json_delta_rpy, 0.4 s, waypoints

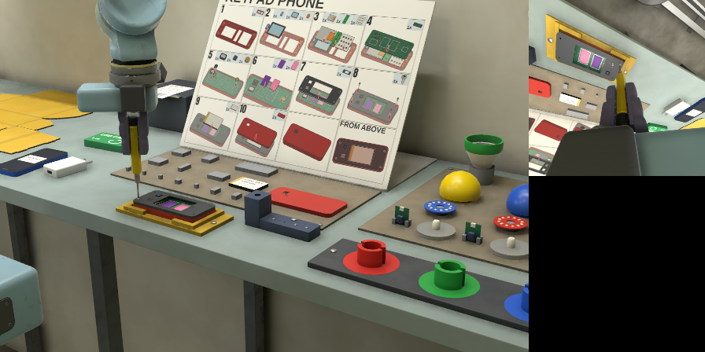R 402 -67 97, -2 1 -100, -62 78 1, 12. Base. Camera -332 -830 421, 76 56 -34, 59 -81 -2

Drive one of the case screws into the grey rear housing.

{"arm": {"position": {"x": -1.4, "y": -0.5, "z": 6.6}, "rotation": {"roll": -0.5, "pitch": -0.2, "yaw": -17.5}, "grip": 0.00}}
